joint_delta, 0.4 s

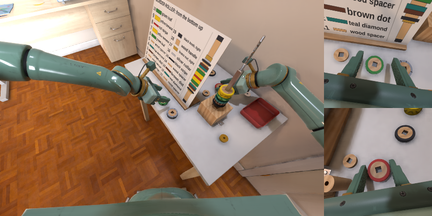R joints 43 51 -26 88 -114 68 -62, 620 -314 724, 45 54 -71, 77 -64 0, 48. L joints 111 26 -121 106 58 -24 -131, 552 -23 760, 30 -64 -71, -91 -42 0, 62. Torso joints 168. Base. Camera 217 -3 1184, 53 -2 -85, -5 -100 0

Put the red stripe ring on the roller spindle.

R547550496569536592467490 L499500500499499501499500 B500500500
